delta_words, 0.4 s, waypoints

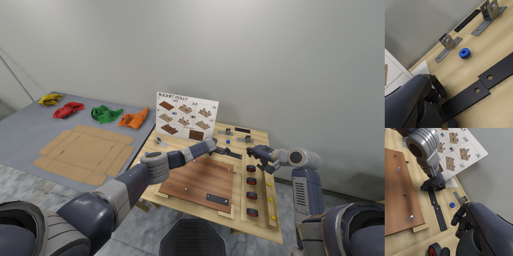R 307 598 298, -1 100 0, -42 0 91, 27, tips 16 18 107, 16 76 107, 6 44 74, -10 40 66, -22 39 59. L 134 759 467, 0 100 0, -34 0 -94, 26, tips 16 -18 107, 17 -76 108, 6 -44 74, -10 -40 66, -22 -39 60. Base. Head 0 49. Camera 758, 0 75 66, 100 0 0

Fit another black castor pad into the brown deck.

R right 0 open 1t500500500i500500500m500500500r500500500l500500499 L down 3 tipaway 0 close 5t500495500i500505500m499500500r500500501l500500500 B500500500 E500500
